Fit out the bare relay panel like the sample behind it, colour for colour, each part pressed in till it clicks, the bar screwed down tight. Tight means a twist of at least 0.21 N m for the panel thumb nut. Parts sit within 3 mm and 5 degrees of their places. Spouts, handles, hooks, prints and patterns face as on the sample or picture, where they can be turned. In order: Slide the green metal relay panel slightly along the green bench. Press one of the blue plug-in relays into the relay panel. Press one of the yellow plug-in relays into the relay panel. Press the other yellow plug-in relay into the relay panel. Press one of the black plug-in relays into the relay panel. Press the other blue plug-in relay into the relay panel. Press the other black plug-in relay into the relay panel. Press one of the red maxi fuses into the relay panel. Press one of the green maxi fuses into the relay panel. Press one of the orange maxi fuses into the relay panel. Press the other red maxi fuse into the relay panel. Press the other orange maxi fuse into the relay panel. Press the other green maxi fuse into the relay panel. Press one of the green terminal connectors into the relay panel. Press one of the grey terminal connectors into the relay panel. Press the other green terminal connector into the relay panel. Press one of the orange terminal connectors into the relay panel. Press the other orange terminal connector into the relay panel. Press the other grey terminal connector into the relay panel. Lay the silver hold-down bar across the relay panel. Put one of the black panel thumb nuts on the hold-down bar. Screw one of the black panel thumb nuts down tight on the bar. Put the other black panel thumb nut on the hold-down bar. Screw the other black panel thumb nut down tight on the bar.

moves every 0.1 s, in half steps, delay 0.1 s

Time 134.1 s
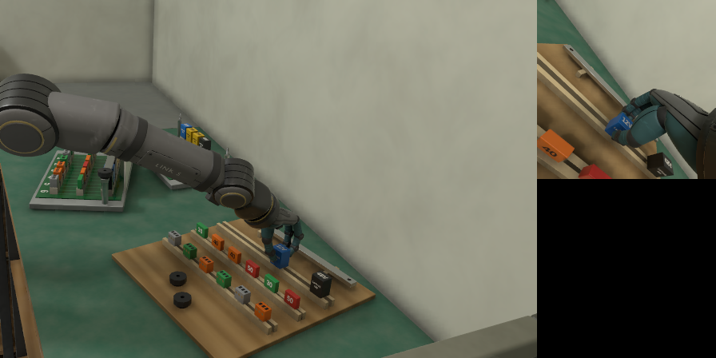C523 R521635483512599510577485562019t512522605i520554605m505554605e427566437

Rt501514497i500495499m500495498
hold
Rt501512497m500494498
hold
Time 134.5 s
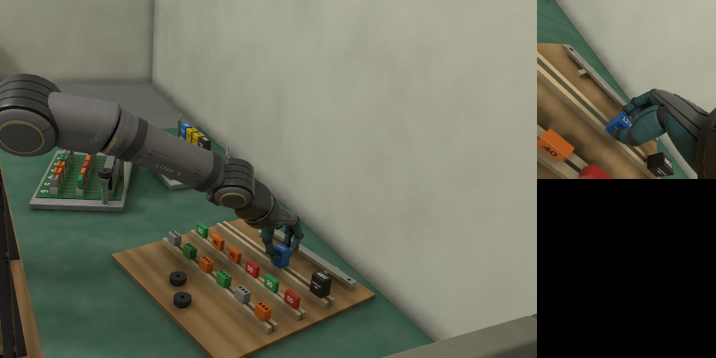C523 R521635483512599510577485562018t513524605i521554605m506554605e427566437

hold
R498474502
R498446509500502500500
R493420530
R489414557500504500500
R481424583500506500500
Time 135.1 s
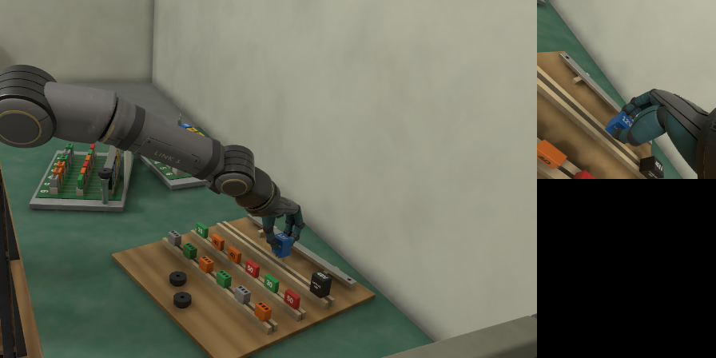C523 R520627486512599510577485562018t513524605i521554605m506554605e424560440

R477436602500508500500
R474448611500508500500
R475456615500508500500
R475462615500508500500
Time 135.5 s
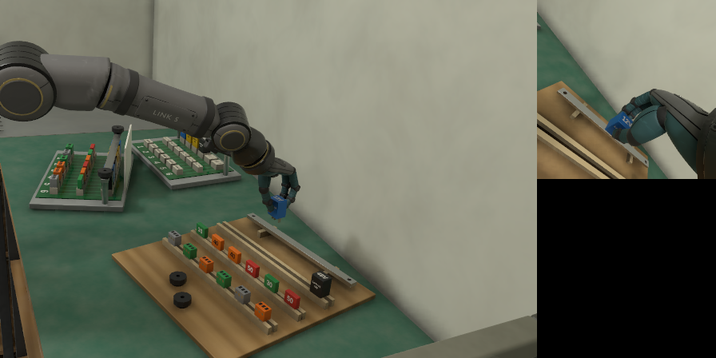C523 R516616503512599509580485558018t513524605i521554605m506554605e420557452

R475464615500508498500
R474470617500508498500
R473482615502508500500
R479508594
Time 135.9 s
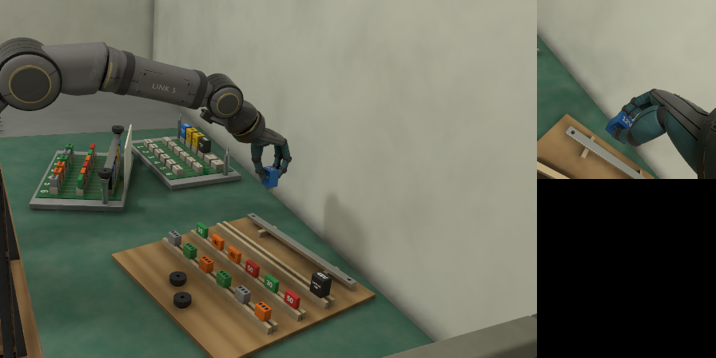C523 R512610523513599508582485554018t513524605i521554605m506554605e417561465

R484530566500504500500
R492532534
Rt502512497i498494498m499494498
hold
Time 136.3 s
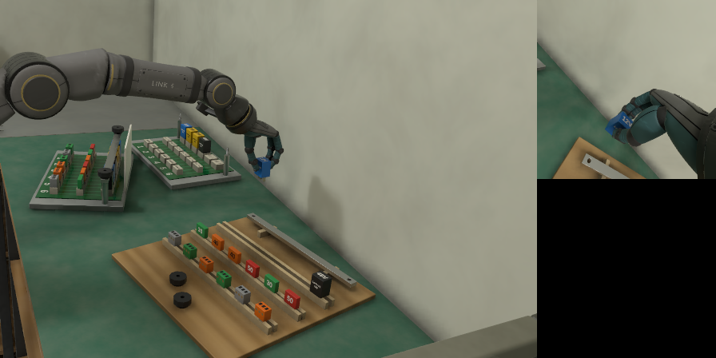C523 R509614534513599508584485552018t513524605i521554605m506554605e417566471

hold
hold
hold
R502498498
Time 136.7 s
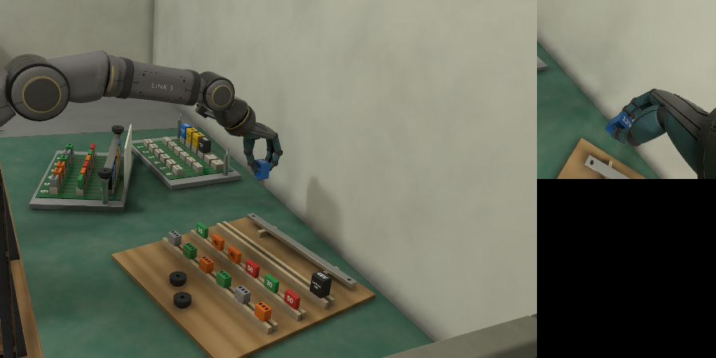C523 R509614534513599508584485552018t513524605i519554605m505554605e417566471

hold
R502498498
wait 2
B500503500
B501511500
B501523500
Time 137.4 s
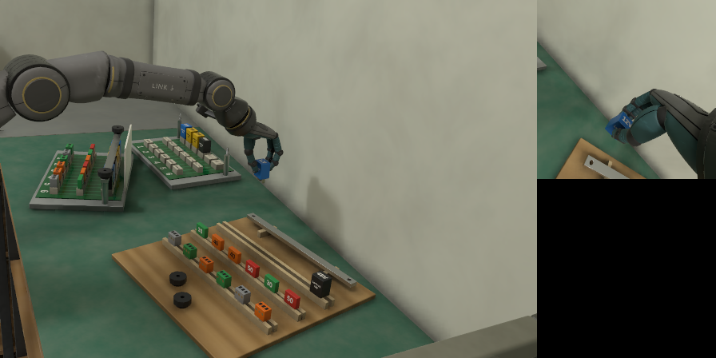C523 R509614535513599508584485552018t513524605i519554605m505554605e417566472

B502535500
B502547500
B503556500
B504563500
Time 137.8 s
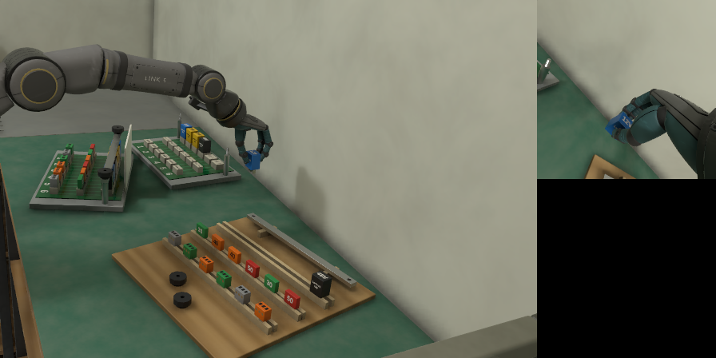C523 R502614551513599508584485552018t513524605i519554605m505554605e409566488

Rt500512497i500495499 B504567500
B504570500
B504570500
B504567500
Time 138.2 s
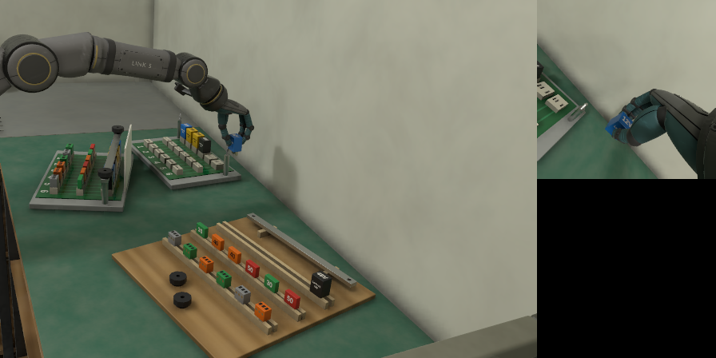C523 R490614576513599508584485552018t513524605i520554606m505554605e398566514

B503562500
B503554500
B502545500
B502534500
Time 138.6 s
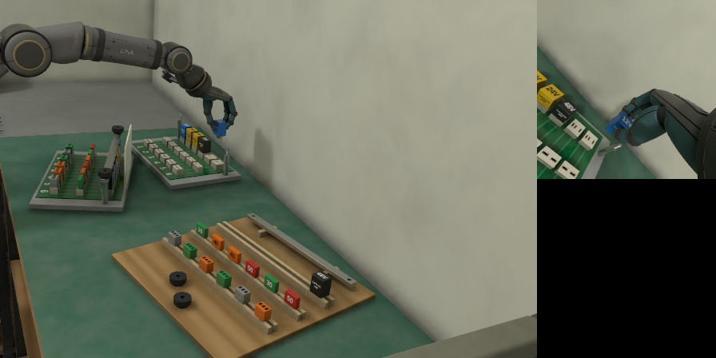C523 R481614597513599508584485552018t513524605i520554606m505554605e389566534

B501522500
B501510500
hold
hold
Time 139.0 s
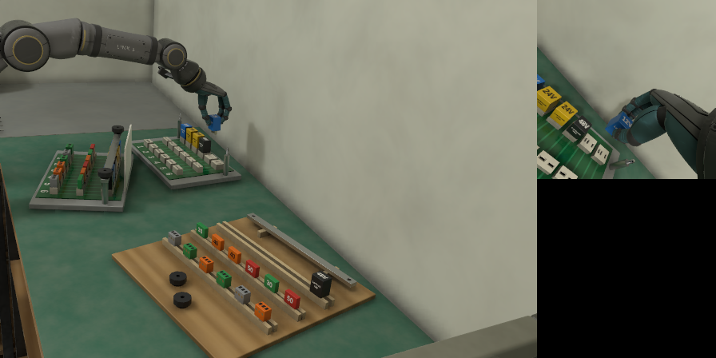C523 R479614602513599508584485552018t513524605i520554606m505554605e386566539

hold
hold
hold
hold
R496524501500496500500
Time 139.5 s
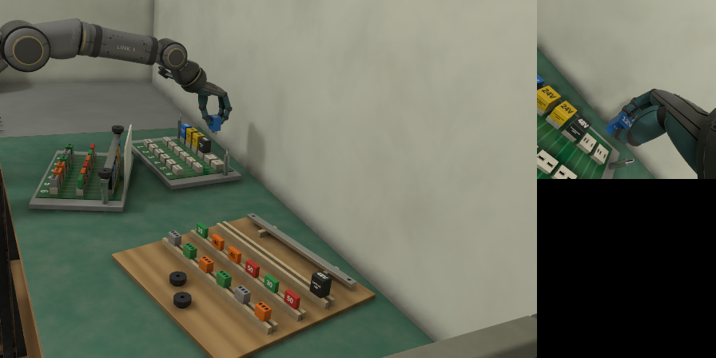C523 R479614602513599508584485552018t513524605i520554606m505554605e386566539

R494552501500494500500
R494576501502494500500
R496580501502496500500
R498568500
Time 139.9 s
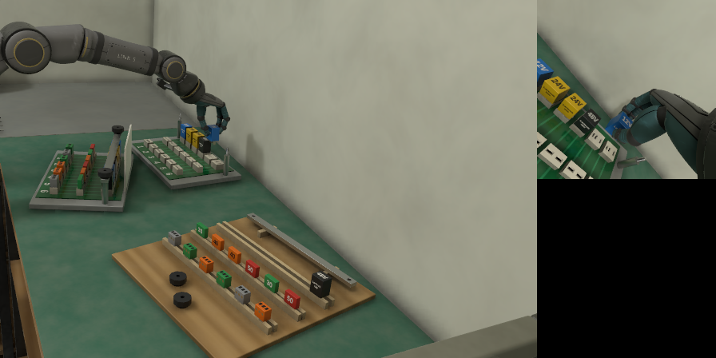C523 R478625603513599509582484555018t513524605i520554606m505554605e387568539

R498552500500498500500
R500530498
hold
hold
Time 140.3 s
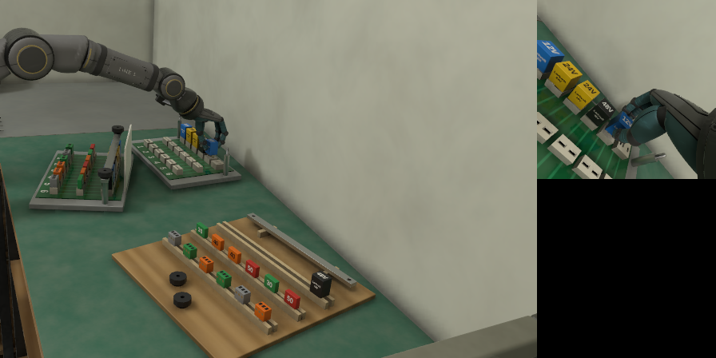C523 R478631603513599509582484556018t513524605i520554606m505554605e388570540

hold
R500510500t502521492i498489496m500490496
R500518500t504534484i498483493m499484492
R500528500t505539478i497480491m499481490
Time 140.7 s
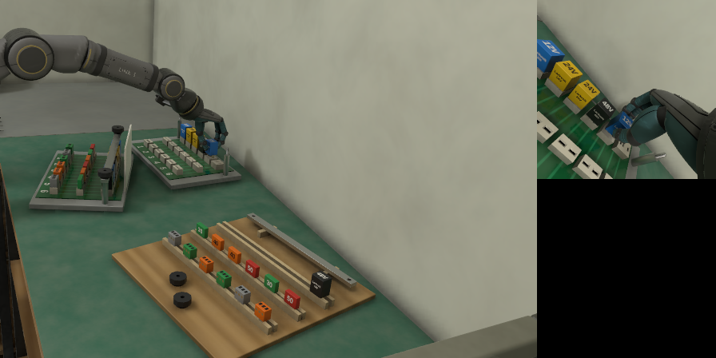C523 R478631603514599509582484555016t513525604i520553605m506554605e388570540

R500538498i497480491
R502546498
R502546498m501481490
R502546500
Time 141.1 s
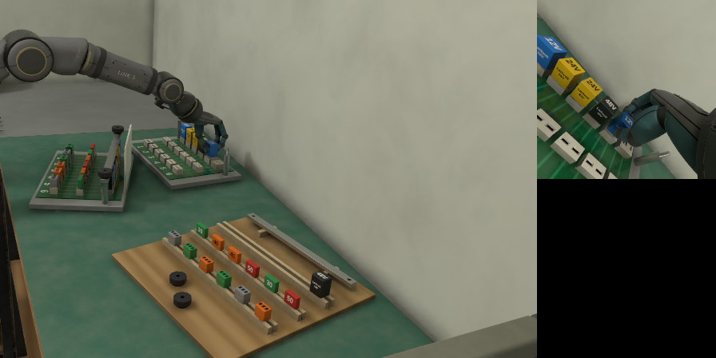C523 R477633603515598510581482555015t512526604i518554605m502553605e389571540

hold
hold
hold
R502520498
R502506498
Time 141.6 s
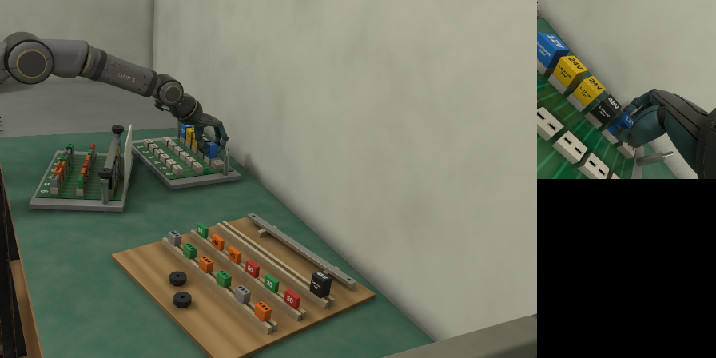C523 R477634603514598510581483556015t512526603i518554605m500553604e389572540

R502498498
R502492498t505530486i500484494m504485493
Rt501511497i500495499m502495499
R502496498t500499500i500501500m499500500
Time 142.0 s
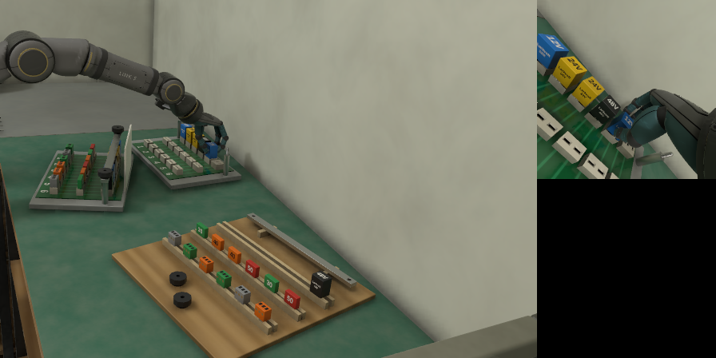C523 R477633603513599509582485556016t512525604i518554605m501553605e388571540

Ri499501500m498501500
R502492498t500499499i499502499m499502499
R502470498t500499499m499502499
R501444494t500494500i500506500m501506500
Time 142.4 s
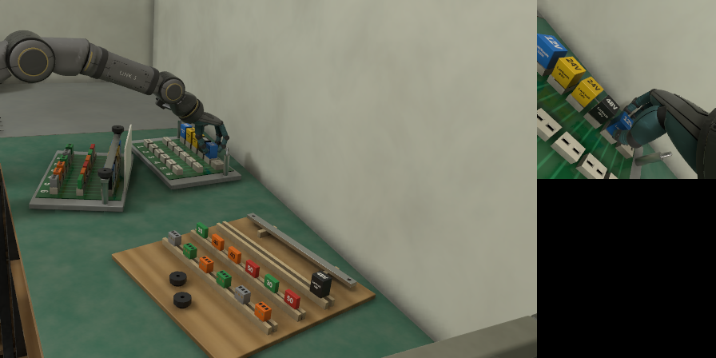C523 R478633603513599509582484556021t512522604i517557605m499555605e388571540

R505422475500498500500t500491501i502508501m502508501
R513416451500496500500i502506501m503506501
R521430419500494500500t501497500i502502500m504503500
R525450399500492500500
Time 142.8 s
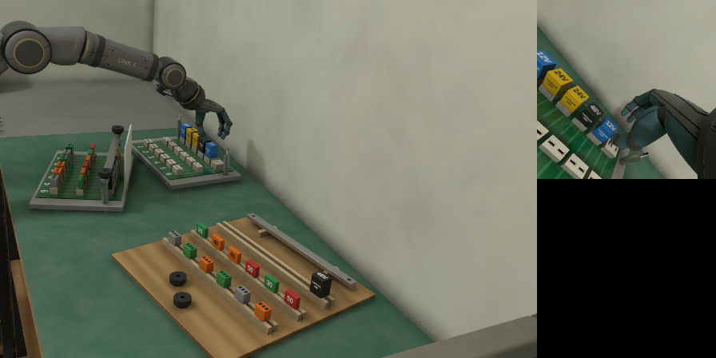C523 R479621598513599509581484557036t512515604i519564605m502563605e388563534

R529474386500492500500i501500500m503501500
R530492382500492500500
R531514384500492500500
R528534393500492502500
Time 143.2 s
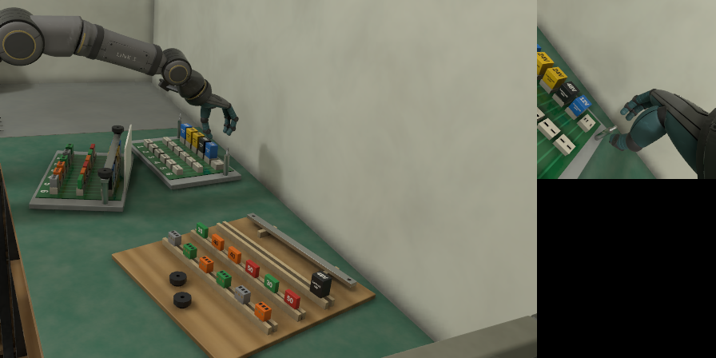C523 R484616579513599510578484560036t513515604i520564605m505564605e390558521

R521552419500494502500
R513562449500496502500
R506546477
R502526491
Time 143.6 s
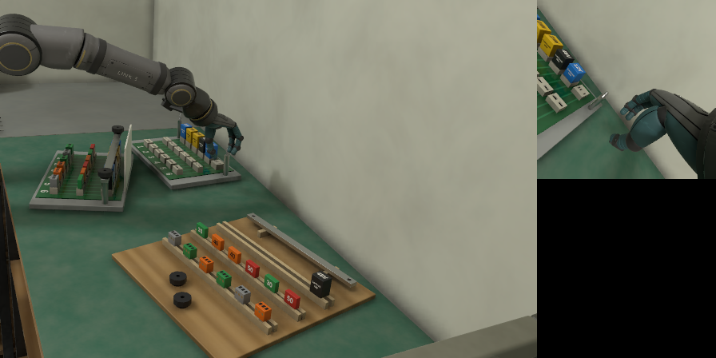C523 R487625566512599510576484563036t513515604i520564605m505564605e394562514

hold
hold
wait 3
R498500500
hold
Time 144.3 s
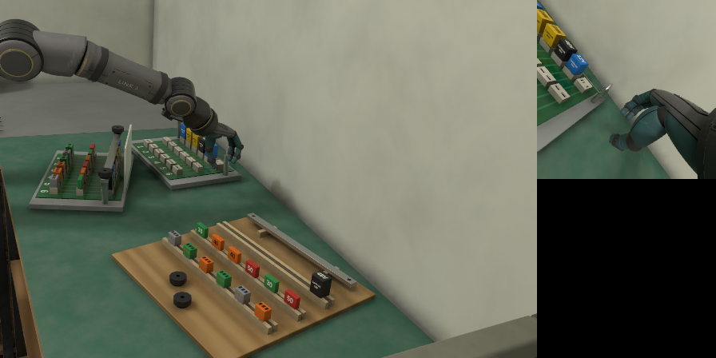C523 R487627566512599510576484563036t513515604i520564605m505564605e394562514

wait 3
B500495500
B500487500
B499477500
B499468499
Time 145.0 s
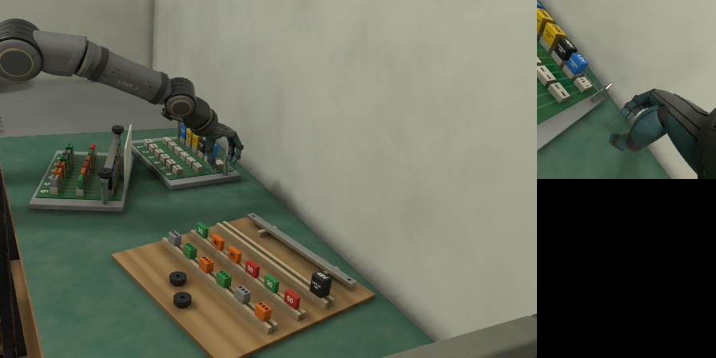C523 R488627563512599510576485563036t513515604i520564605m505564605e396562509

B498459499
B498451499
B498444500
B498438499
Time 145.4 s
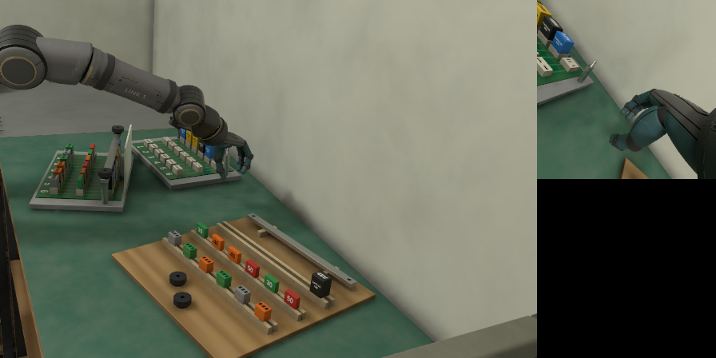C523 R496627547512599510576485563036t513515604i520564605m505564605e404562492

B498433499
B498429499
B498426499
B497425499
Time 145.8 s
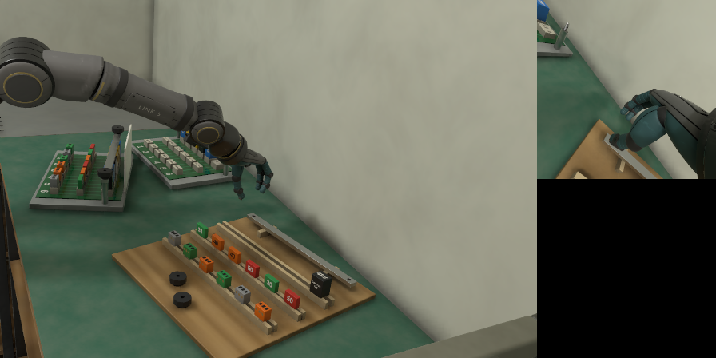C523 R508627522512599510576485563036t513515604i520564605m505564605e416562467

B497425499
B497427499
B498430499
B498434499
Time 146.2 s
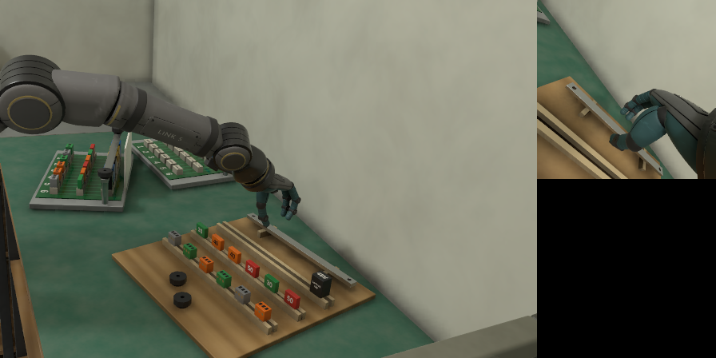C523 R521627494512599510577484562036t513515604i520564605m505564605e429562440

B498438500
B498444500
B498452499
B498461499
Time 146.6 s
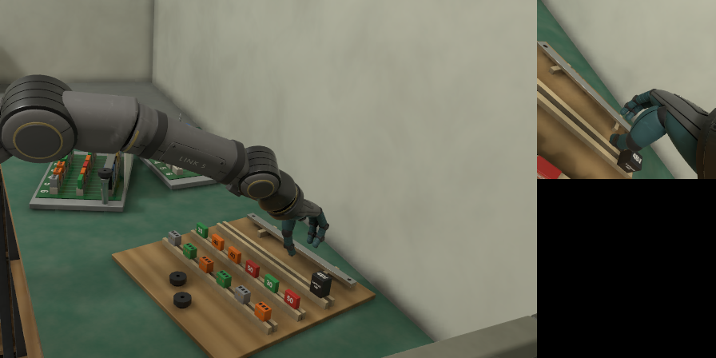C523 R531627472512599510577484562036t513515604i520564605m505564605e439562418

B499469499
B500478500
B500488500
hold
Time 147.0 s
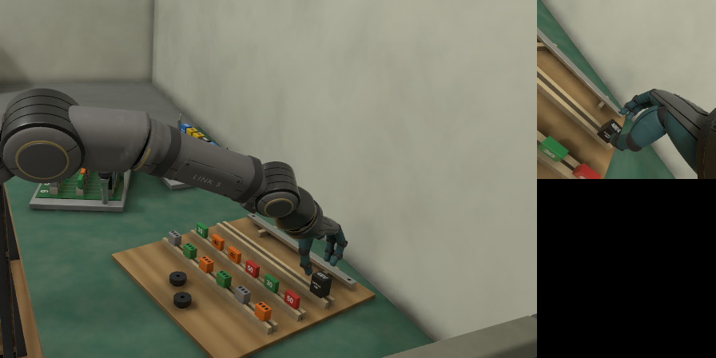C523 R537627461512599510577484562036t513515604i520564605m505564605e443562410

hold
hold
hold
hold
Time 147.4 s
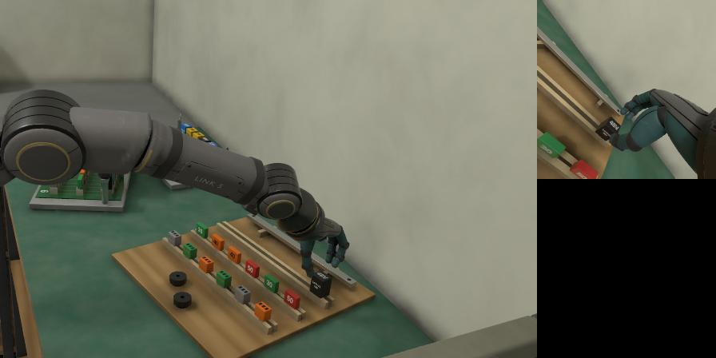C523 R536627461512599510577485562036t513515604i520564605m505564605e443562410

R505518505
R509538513
R509550513
R505546507
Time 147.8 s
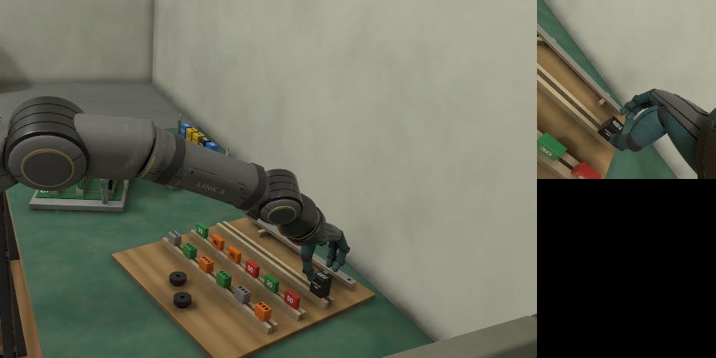C523 R537632462512599510577485562036t513515604i520564605m505564605e444566411

R502528500
hold
hold
Rt500502501i500497500m500497500
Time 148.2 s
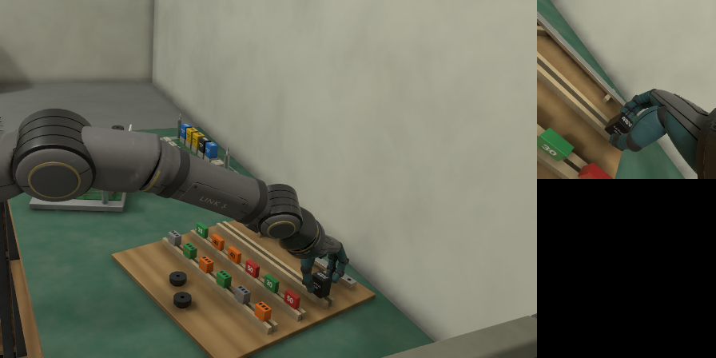C523 R538635463512599510577484562036t513515604i520564605m505564605e445568411

R500500500t500504501i500495500m500495500
Rt500504500i500495500m500495500
Rt500505500i500495500m500495500
Rt500505500i500495500m500495500
Ri500495500m500495500
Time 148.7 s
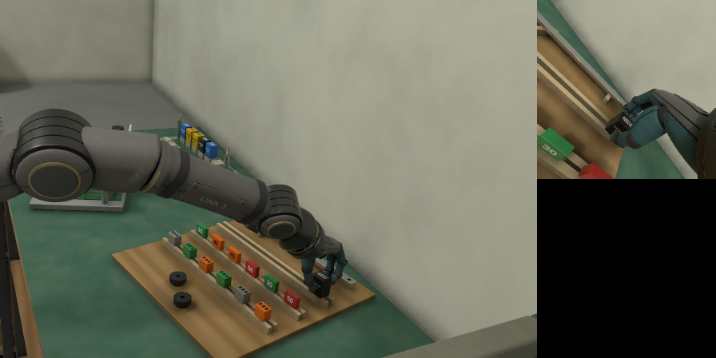C523 R538635463512599510577485562025t513520605i520558605m505558605e445568411

Rt500504500i500495500m500495500
Rt499500500i500495500m500494500
Rt500504499i500499499m500499499
Rt501509498i499498499m500498498
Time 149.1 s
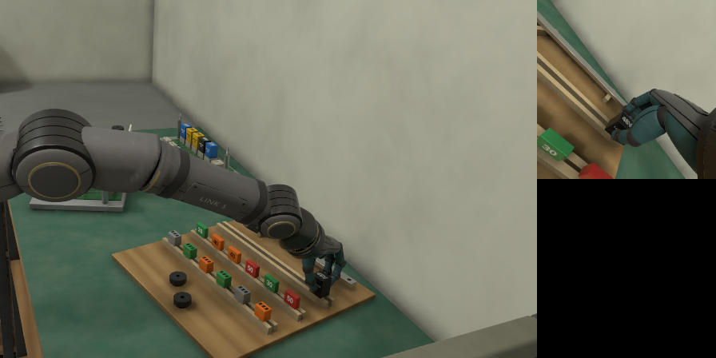C523 R538635463512599510577484562020t513521605i520553606m505553606e445568411

Rt501514496i499497498m500497497
Rt501512497i499496499
Ri499494498m500494498
Ri499494499
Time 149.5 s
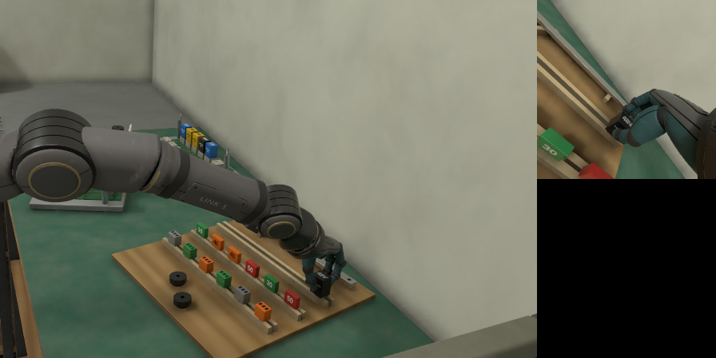C523 R538635463512599510577485562018t513524604i520554605m506554605e445568411

hold
hold
hold
R498476502500502500500
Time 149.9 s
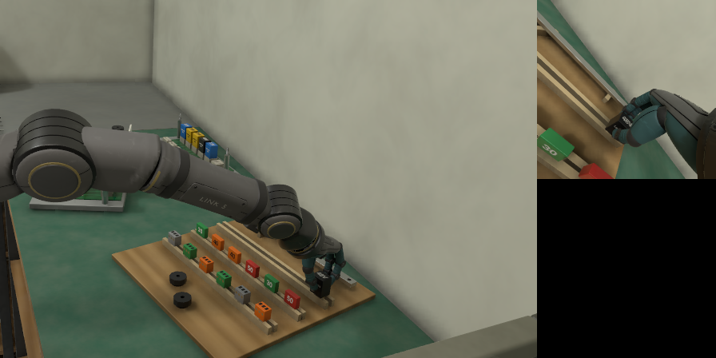C523 R538635463512599510577485562018t513523604i520554605m506554605e445568411

R497450507
R495424527500504500500
R491416551500506500500
R486418574500510500500
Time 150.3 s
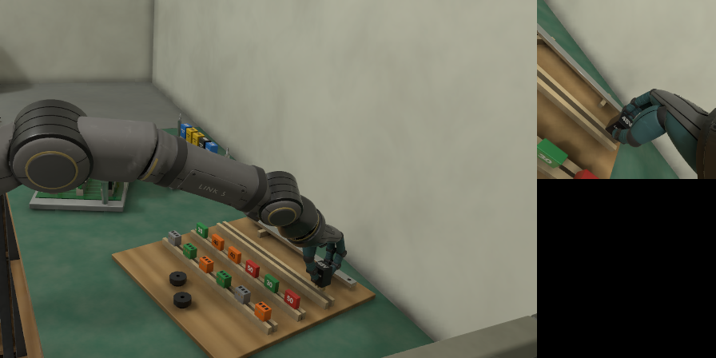C523 R537627465512599510578485561018t513523604i520554605m506554605e443564414

R482426587500512500500
R480438598500512500500
R480450599500512500500
R482474587500510498500
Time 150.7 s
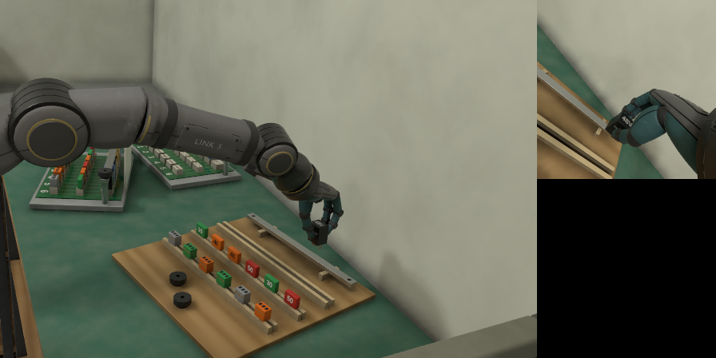C523 R534615480512599509582485556018t513523604i520554605m506554605e439563426

R487498568500508498500
R493508540
R498508519
hold
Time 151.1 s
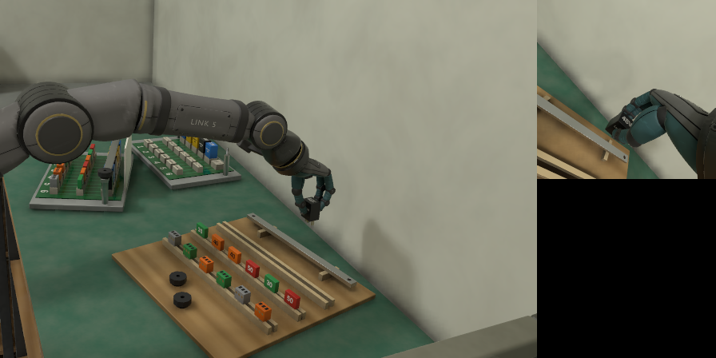C523 R532614491513599508584485552018t513523604i520554605m506554605e438566432

hold
hold
hold
B500505500
B500513500
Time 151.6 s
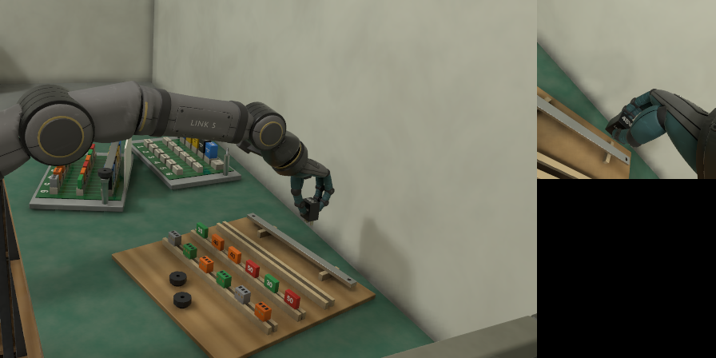C523 R532614491513599508584484552018t513523604i520554605m506554605e437566432

B501523500
B501533500
B502542500
B502550500
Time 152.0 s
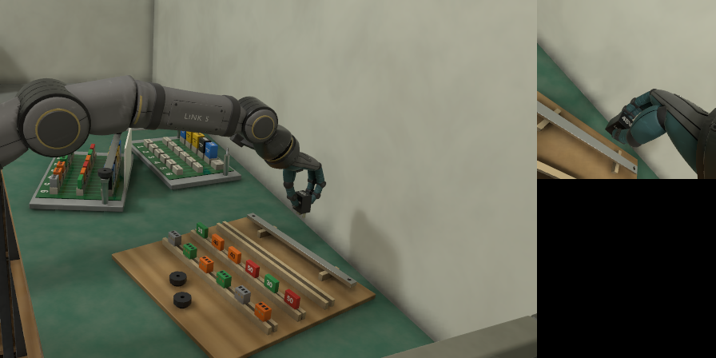C523 R527614502513599508584484552018t513523604i520554605m506554605e432566443

B502557500
B502563500
B502568500
B502572500
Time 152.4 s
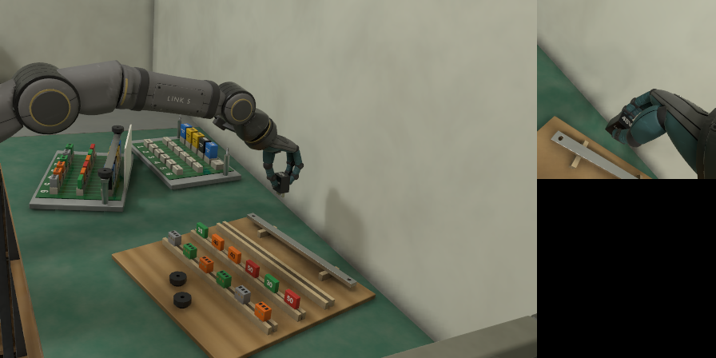C523 R516614525513599508584484552018t513523604i520554605m506554605e422566466

B502574500
B502575500
B502574500
B502572500
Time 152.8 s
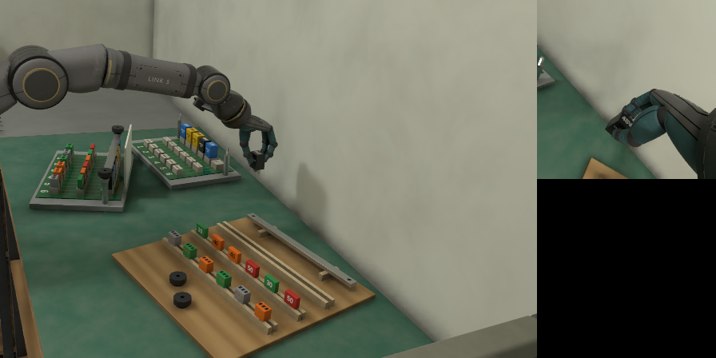C523 R503614552513599508584484552018t513523604i520554605m506554605e409566493

B502569501
B502564501
B502558500
B502551500
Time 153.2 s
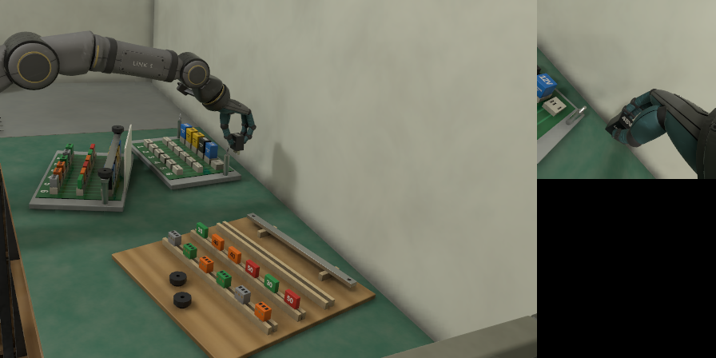C523 R492614577513599508584484553018t513523604i520554605m506554605e398566517

B502543500
B501535500
B501525500
B500515500
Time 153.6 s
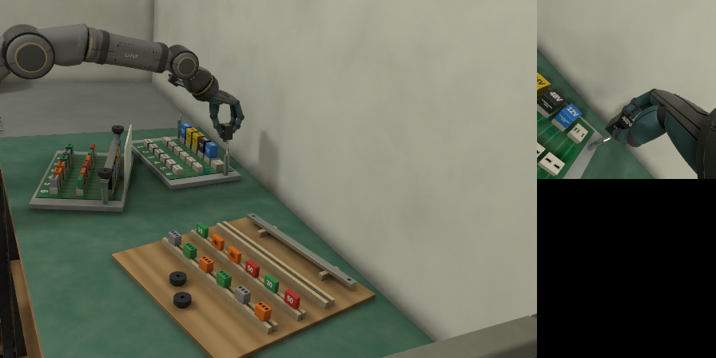C523 R486614590513599508584484552018t513523604i520554605m506554605e391566531

hold
hold
hold
hold
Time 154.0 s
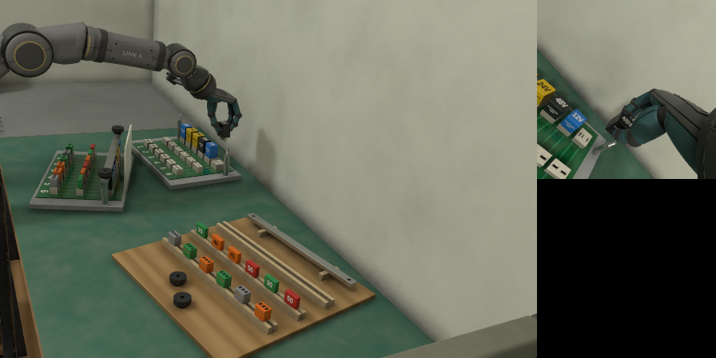C523 R485614591513599508584484552018t513523604i520554605m506554605e391566532

R492522512501498504500i500495498m499495499
R486548521502498508500
R486574523502498510500
R490580514502498508500
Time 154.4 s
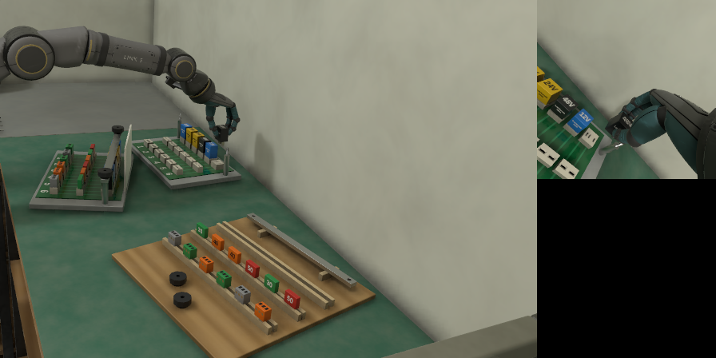C523 R483621594510599509584487553018t513523604i520554605m505554606e392569533

R497572505
R498554500
R500530500
hold
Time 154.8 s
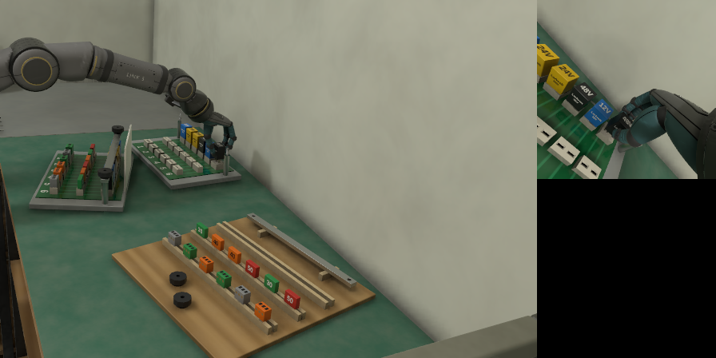C523 R483631595508599509584488554018t513523604i520554605m505554606e393574534

R500504498
hold
hold
R500510500t501515496i499493498m500493497
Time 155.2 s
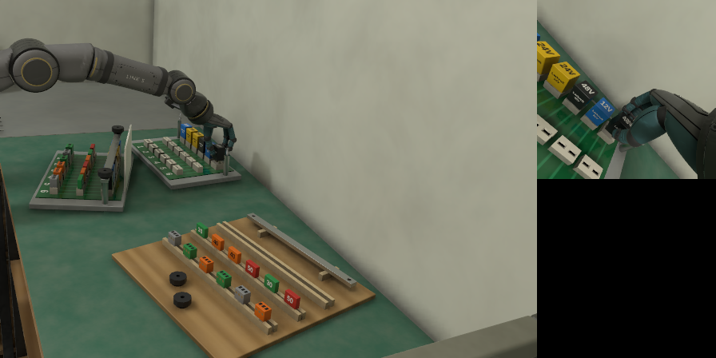C523 R483631595508599509584488554018t513523604i520554605m505554606e393574534

R500518500t503527489i498487495m499487494
R498528500t505538479i497480492m499481490
R498536498t505538479
R498540498
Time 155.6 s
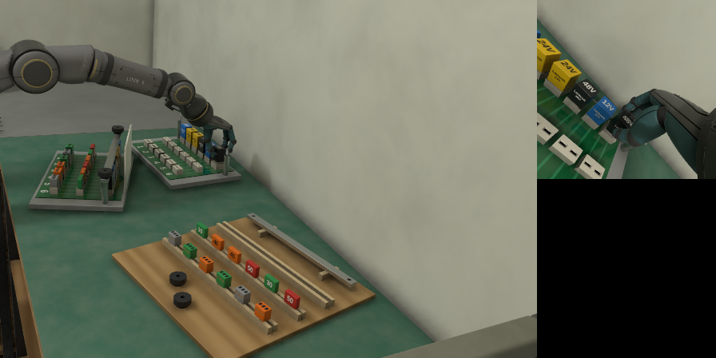C523 R483633595509599510584487553015t513525604i523553605m505553605e393575534

R500546498m499481490
R500546500t505537479
hold
hold
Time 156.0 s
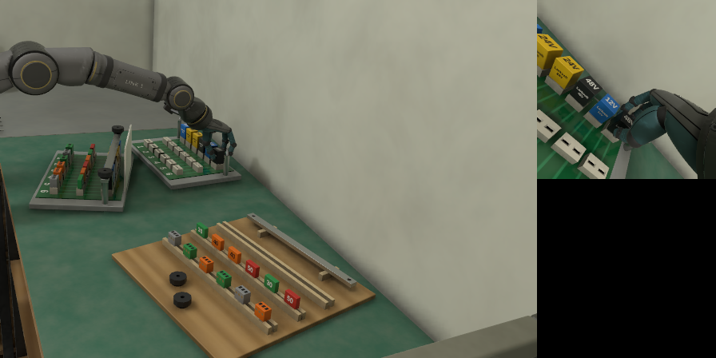C523 R483634595510599510583486553015t512525603i523553605m500553605e393576534

hold
R500520498
R500506498
R500498498
